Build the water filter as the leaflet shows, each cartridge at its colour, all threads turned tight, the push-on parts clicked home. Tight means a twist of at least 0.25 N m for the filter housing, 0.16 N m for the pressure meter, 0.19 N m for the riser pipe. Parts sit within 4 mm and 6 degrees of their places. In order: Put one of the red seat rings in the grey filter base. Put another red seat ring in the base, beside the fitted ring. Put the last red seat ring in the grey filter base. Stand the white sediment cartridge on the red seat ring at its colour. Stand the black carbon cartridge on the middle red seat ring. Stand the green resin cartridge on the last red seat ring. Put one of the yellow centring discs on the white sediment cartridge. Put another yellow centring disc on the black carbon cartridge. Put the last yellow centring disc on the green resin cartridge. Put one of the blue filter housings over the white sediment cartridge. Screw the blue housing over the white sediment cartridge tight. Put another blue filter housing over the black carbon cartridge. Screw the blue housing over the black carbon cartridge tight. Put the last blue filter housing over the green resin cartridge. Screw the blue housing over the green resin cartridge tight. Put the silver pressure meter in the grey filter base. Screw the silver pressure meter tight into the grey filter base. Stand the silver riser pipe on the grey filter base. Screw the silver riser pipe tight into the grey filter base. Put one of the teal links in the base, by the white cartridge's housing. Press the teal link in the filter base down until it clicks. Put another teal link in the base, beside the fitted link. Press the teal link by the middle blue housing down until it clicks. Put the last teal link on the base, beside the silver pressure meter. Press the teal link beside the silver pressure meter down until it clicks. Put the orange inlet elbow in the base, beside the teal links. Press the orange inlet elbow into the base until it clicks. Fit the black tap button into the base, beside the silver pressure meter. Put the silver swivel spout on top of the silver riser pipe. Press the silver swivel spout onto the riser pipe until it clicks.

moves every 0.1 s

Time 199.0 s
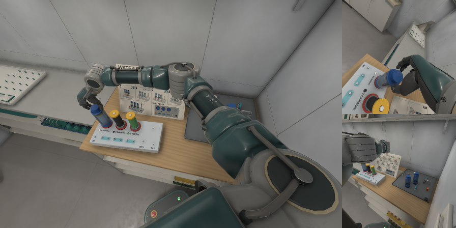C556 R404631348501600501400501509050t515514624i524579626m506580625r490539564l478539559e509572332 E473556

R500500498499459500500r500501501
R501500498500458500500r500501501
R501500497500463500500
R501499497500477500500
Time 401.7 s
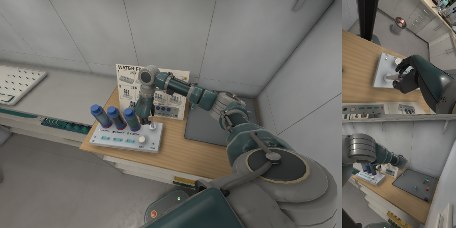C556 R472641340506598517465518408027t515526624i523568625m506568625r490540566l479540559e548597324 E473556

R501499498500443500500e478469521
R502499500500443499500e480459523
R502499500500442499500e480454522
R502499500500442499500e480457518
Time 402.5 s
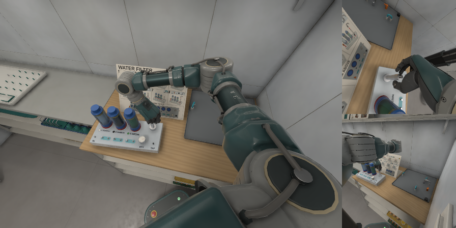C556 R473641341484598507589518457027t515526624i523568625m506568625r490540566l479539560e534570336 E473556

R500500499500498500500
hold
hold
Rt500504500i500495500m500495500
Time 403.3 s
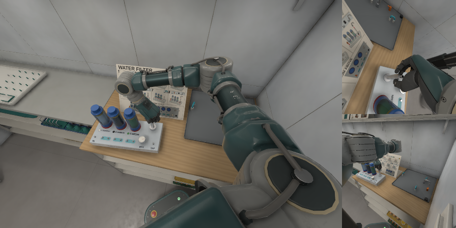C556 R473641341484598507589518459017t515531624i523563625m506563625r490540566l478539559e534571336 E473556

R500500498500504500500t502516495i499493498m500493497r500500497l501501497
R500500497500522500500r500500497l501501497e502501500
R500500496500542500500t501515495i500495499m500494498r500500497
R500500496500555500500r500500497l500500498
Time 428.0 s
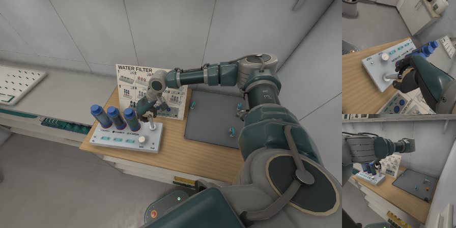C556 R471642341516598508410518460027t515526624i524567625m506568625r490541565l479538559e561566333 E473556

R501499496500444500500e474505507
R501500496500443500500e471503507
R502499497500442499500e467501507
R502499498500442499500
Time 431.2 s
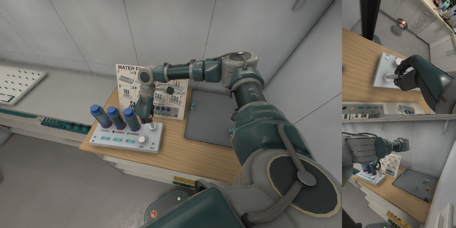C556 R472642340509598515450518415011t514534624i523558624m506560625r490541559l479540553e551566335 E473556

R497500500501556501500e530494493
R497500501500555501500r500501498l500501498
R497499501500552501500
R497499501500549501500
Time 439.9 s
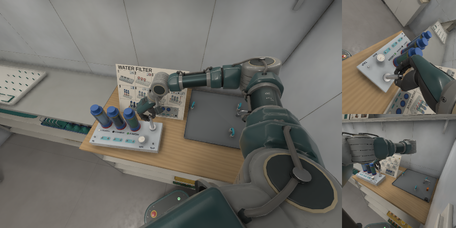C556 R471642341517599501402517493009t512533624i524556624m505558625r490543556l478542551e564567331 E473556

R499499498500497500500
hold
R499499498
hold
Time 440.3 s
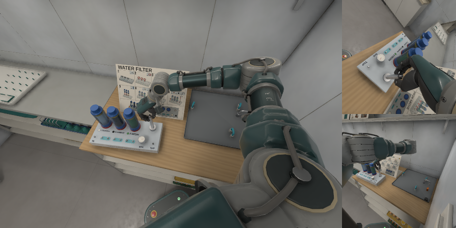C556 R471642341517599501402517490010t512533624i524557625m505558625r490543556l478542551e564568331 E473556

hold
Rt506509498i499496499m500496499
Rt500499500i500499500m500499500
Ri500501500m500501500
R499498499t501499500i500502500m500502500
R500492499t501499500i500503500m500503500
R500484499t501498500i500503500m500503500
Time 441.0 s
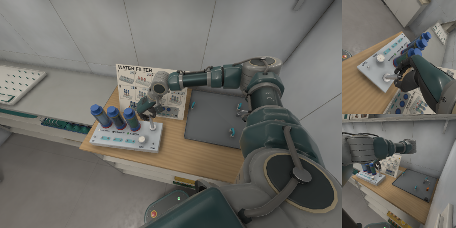C556 R471640341517599501402517490015t512530624i524560625m505560625r490543556l478542551e565567331 E473556

R500474498t502492500i500509500m500509500r500498504l500499503
R499468498i500509500m500509500r500499503
R499470499t502495500m501507500r500498507l501498506
R499477499i499504501m501503501r500500504l500499504
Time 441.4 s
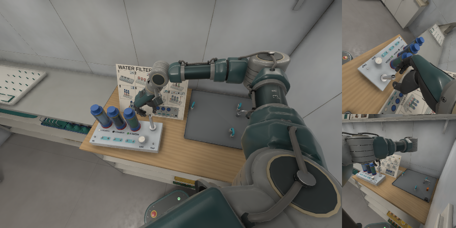C556 R471629341517599502402517490031t514523624i524569625m506569625r490541561l479540555e566563332 E473556

R500487499r500500504l500500503
Rr500500502l500500502
Rr500500502l501499502
Rl501499502
Rr500499501
Rr500499501
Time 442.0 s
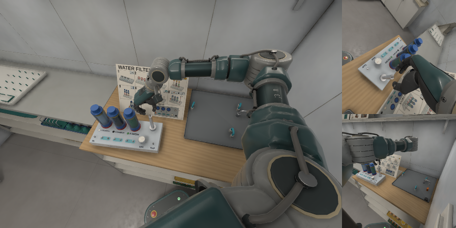C556 R471627341517599502402517490032t514523624i524570626m506570626r490541565l479539559e566562332 E473556

hold
Rt501497501i500505501m500496498
Rt500486502i497517502m499483486
Rt500474501i496528500m499476469
Rt500472499i495528497m500479460r500500501
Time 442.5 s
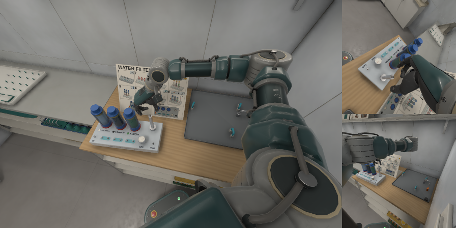C556 R471627341517599502402517490051t514504626i520593627m505548602r490540565l479539559e566562332 E473556

Rt501478497i494518496m501492468
Rm501500482
Rm500500491
hold
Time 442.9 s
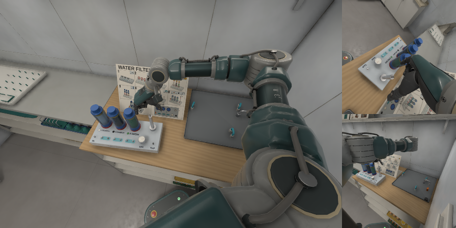C556 R471627341517599502402517490071t515488623i515605624m506544576r490540566l479539559e566562332 E473556

hold
hold
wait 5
R499493499498502500500t500510502i500489502
R500486499496504501500t500516502i500483502
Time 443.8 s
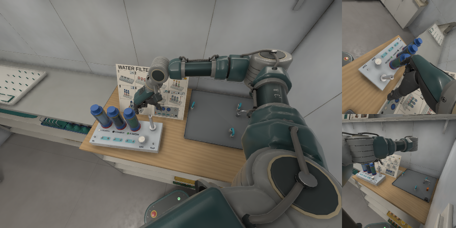C556 R471625341517599499402517491063t516493624i515599625m506544575r490540566l479539559e566562332 E473556

R500485500494505501500t500515501i500484501
R501490499493505501500t500511500i500489500e504495499
R502500500492507502500t500509500i500490500
R502509501490509502500t500505500i500495500
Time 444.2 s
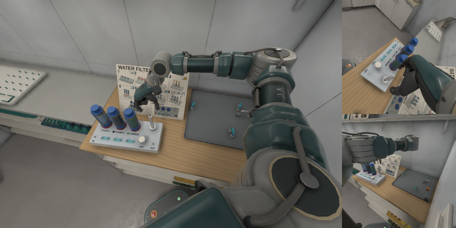C556 R472622341515598490401515497042t516507625i515584626m506544575r490540566l479539559e568560331 E473556

R502518501487512504500t500504500i500496500
R501521502484514505500i500498500
R503524502482516507500t500503500
R503524502481517508500
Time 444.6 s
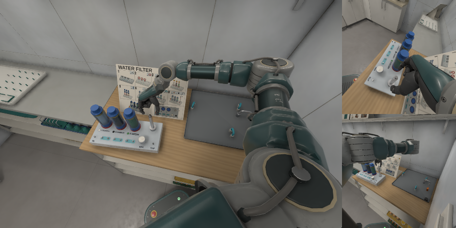C556 R472631341503593464402509515035t515512625i515580626m506544575r490540566l479539559e570566329 E473556

R503524501482517509500t499500500i500498500
R503525500483516509500t500505499i500493499m500500498r500500499
R503527500483516510500t500501500i499500500m500500499r500499500
R503530500485515510500t500501500i500502500r500499500
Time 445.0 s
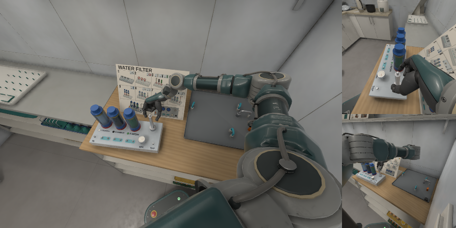C556 R472640341484582446406503533030t515515624i515575625m506544573r490540566l479539559e573575325 E473556

R502532500490511508500i500504500m500500501r500500501
R500533498495506505500e496521494
R499533498498503502500r500501500
R499533498
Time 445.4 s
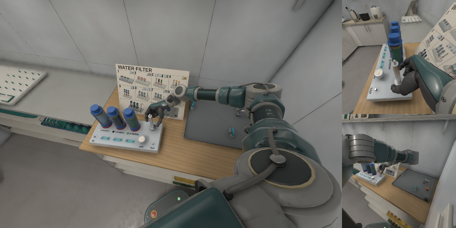C556 R472654341471574440410500544033t515514625i515579625m506543574r490540566l479539559e572584322 E473556

R499529499
R500523498
R500513498
hold
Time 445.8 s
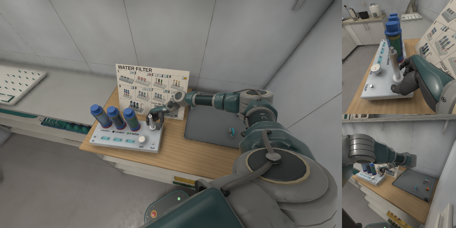C556 R472662341471574440410500544033t515514625i515579625m506544574r490540566l479539559e570590321 E473556

hold
hold
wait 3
R498503499
R497507498
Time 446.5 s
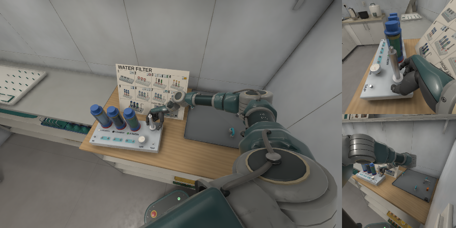C556 R472663341471575440410500544033t515514625i515579625m506544574r490540566l479539559e569590321 E473556

R497509497
R499509498
hold
hold
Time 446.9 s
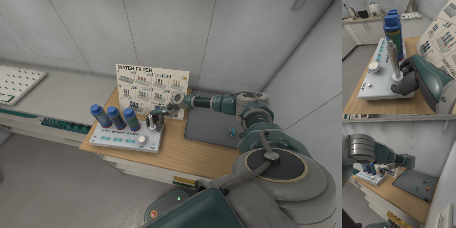C556 R472666341471575440410500544033t515514625i515579625m506544574r490540566l479539559e568592320 E473556

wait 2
Rt500506500i500495500
Rt500512500i500489500
Rt500512500i500488500
Rt500511500i500488500
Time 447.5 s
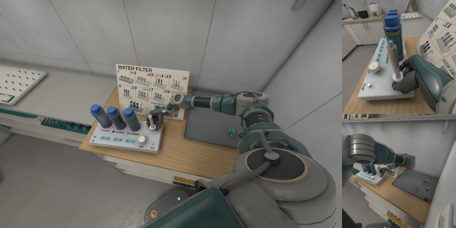C556 R472666341471575440410500544019t515523625i515572626m506543574r490540566l479539559e568592320 E473556

Rt500511500i500501500
Rt500506498i501492498m500500499r500500499
Rt502519493i503478493m500500497r500500497l500501498
R499500499500501500500t503530487i505465486l501500497
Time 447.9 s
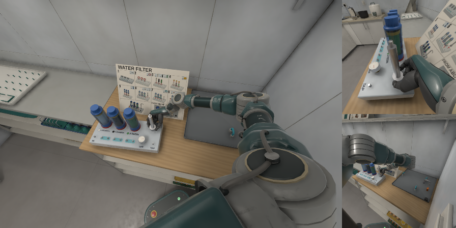C556 R472666341471575440410500544016t515526624i515571625m506544573r490541565l479539559e568592321 E473556

R500500499500505500500t504533486i506464485m500500497r500500497l501500497
R501499499500510500500t503535486i505465485m500500497r500500497l501500498
R502499499500513500500m500500497r500500497l500500498
R502499499500514500500t505535486m500500497r500500497l500500498
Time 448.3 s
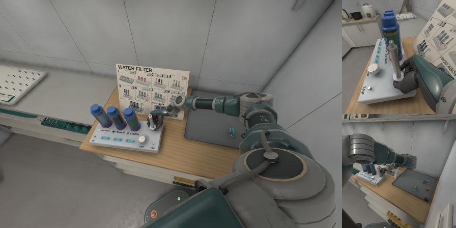C555 R472666341466574442414500551015t513527624i516569625m506544570r490540562l479539556e571591319 E473556

R502499499501515500500t506534486m500500497r500500497l500500498e512493497
R502499499501514500500
R501499500501511500500t507533487m500500497r500501497l500501498
R501499500500508500500
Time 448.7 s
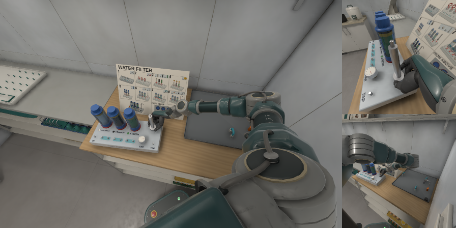C555 R472666341456575450425501566014t512528623i517570626m506544566r491540558l479539553e575589319 E473556

R501499501501507501500
R501499501501506501500t509532487m500501498r499501499l500501499
R501499500501506501500
R501499501500506500500
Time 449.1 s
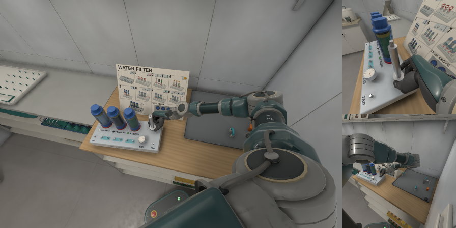C555 R472666341453574453430501571014t513528623i517570626m506544563r490542557l478541552e576588318 E473556

R501499500500506500500r500501499l500501499
R501499500501506500500
R501499500501506500500
R501499501501506500500t510532487r500501500
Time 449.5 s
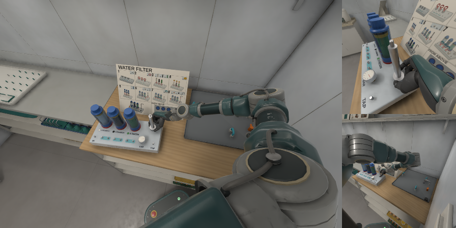C555 R472667341450574456435501576014t513528623i517570626m506545563r490542556l478542551e576586319 E473556

R501499501501506500500
R501499500501506500500
R500499500501506500500
R501499500500506501500
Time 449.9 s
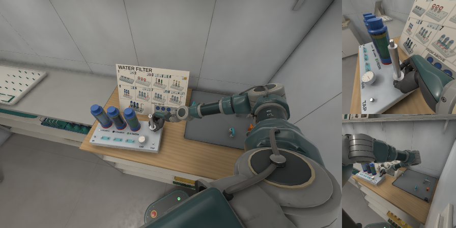C555 R472667341448575459439501580015t514528623i517570626m506545563r490543556l478542551e576583321 E473556

R501499500500506501500
R499499499500499500500
R499499499501497499500t511532487
hold
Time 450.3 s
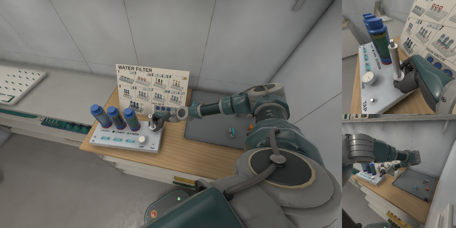C556 R471667340448575459439501579014t514528623i517570626m506545563r490543556l478542551e576583321 E473556

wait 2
Rt507522493i502475492
Rt502505499i500494499
Rt500499500i500501500
R499498499t500499500i500501500
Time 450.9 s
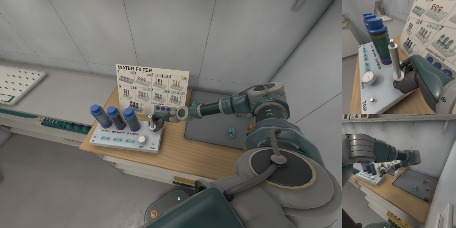C556 R471667340448575459439501579017t514527624i517572626m506545563r490543556l478542551e575583321 E473556

R499491499t501498500i500501500
R499482499t501498500i500502500
R499471499t501491500i500506500m500499503r500499502l500499501
R499464498t501489500i499508499m500500506r500500504l501497503
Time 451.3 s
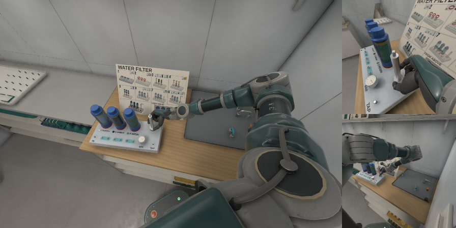C556 R472659341447575460440501580025t515521624i517576626m506544565r490543557l478541551e575575324 E473556

R498460498i498505499m500500506r500499505l500499504
R498459497m500500506r500499503l500499503
R499459498500500500500m500499505r500497504l500500506
R499459498m500499504r500498504
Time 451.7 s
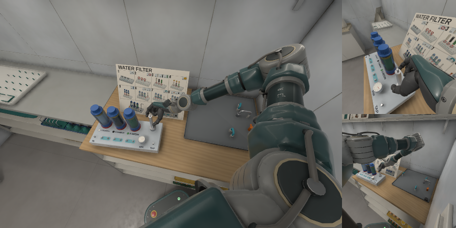C556 R472643341447575460440501580033t515514624i516580625m506543572r490540562l478539557e575558328 E473556

R498459498r500499504
R498461497l501500501
R498467497
R499475498r500500501
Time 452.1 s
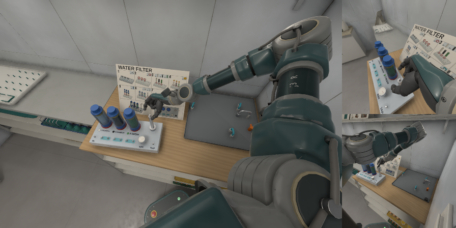C556 R472629340448575460440501580033t515514624i515580625m506543574r490540565l479539559e575543328 E473556

R499486498m500500501
hold
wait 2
Rt500500501i500501501
Rt500494501i501508501m500501511
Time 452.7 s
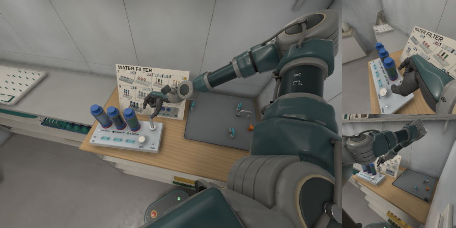C556 R472627340448575460440501580033t515514624i515580625m506543574r490540566l479539559e575540327 E473556

Rt500485501i504517501m499514534
Rt500478499i505519499m499544547
Rt500480498i506517498m500558537
Ri505510498m501544516
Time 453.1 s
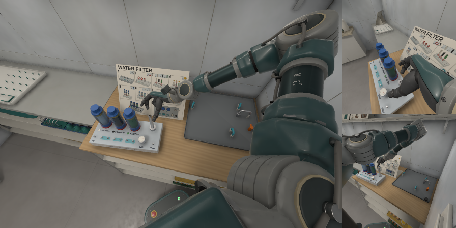C556 R472627340448575460440501580083t515493624i521601625m505581623r490540566l479539559e575540327 E473556

Rm501525502
hold
hold
hold
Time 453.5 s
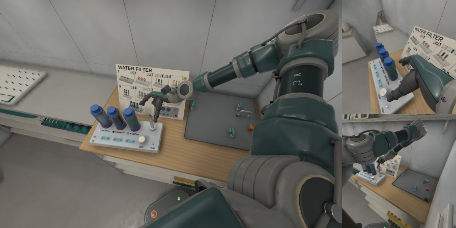C556 R472627340448575460440501580096t515488623i524606624m506605625r490540566l479539559e575540327 E473556

R502493502t500510501i500495501m500494500
R507487508t500516501i500489501m500488500
R518483519t500515501i500488501m500488500
R528483529t500512500i500488500m500488500
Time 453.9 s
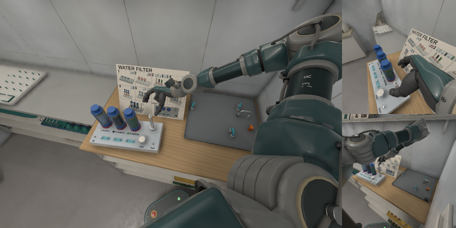C556 R476622346448575460440501580076t515503624i524594626m506594625r490540566l479539559e580540325 E473556

R535483536t500513500i500489500m500488500e539532475
R538483538t500514500i500489500m500488500e534533476
R541484538t500513500i500489500m500488500e525523480
R540483536t500510500i500489500m500488500e515509486
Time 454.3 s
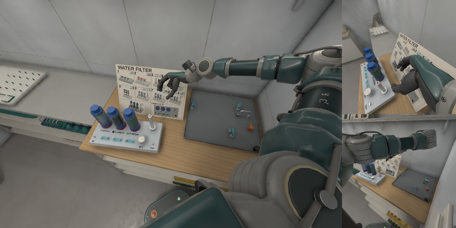C556 R491616362448575460440501580045t515519624i524580626m506579625r490540566l479539559e592550316 E473556

R541482533503498498500t500509500i500488500m500488500
R542482531506496496500t500508500i500488500m500489500
R544482529510494494500t500507499i500495499m500496499r500500499
R545483527512493493500t500499500i500498500m500498500r500501500
